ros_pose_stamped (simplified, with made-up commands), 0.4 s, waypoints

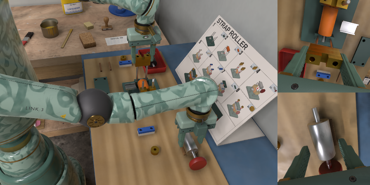R 610 -242 55, 0 -9 -100, 100 -2 0, 56. L 524 75 166, 0 0 -100, -100 1 0, 58. Base. Camera 330 -609 686, 19 69 -70, 97 -23 3
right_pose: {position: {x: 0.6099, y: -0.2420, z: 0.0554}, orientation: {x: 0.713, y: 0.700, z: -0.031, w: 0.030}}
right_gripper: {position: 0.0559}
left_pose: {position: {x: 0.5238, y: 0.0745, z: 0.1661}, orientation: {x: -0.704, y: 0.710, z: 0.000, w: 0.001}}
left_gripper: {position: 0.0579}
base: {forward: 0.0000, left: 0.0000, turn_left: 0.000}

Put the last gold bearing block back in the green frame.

right_pose: {position: {x: 0.6103, y: -0.2432, z: 0.0356}, orientation: {x: 0.713, y: 0.699, z: -0.033, w: 0.037}}
left_pose: {position: {x: 0.5236, y: 0.0744, z: 0.1120}, orientation: {x: -0.705, y: 0.710, z: 0.000, w: 0.001}}
left_gripper: {position: 0.0457}
base: {forward: 0.0000, left: -0.0001, turn_left: 0.000}
